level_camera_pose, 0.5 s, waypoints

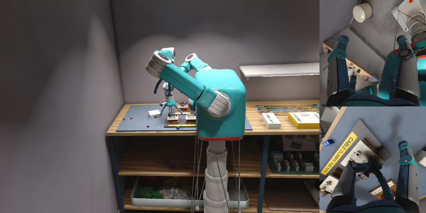R 31 779 1791, 2 100 2, 9 -2 100, 14, tips 0 -12 121, 76 0 122, 0 15 122, -85 0 118. L 16 438 1315, -6 87 -49, 10 50 86, 126, tips 0 73 123, 73 0 123, 0 -73 123, -73 0 123. Base. Camera 864, -3 37 93, 100 7 0
R508695698502600502509498600014t500500500i500500500m500500500r500500500 L504610579494587451510550586126t500500500i500500500m500500500r500500500 B500500500

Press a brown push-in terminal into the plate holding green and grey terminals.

R507693698502600502509498600019t500498500i501500500m500502499
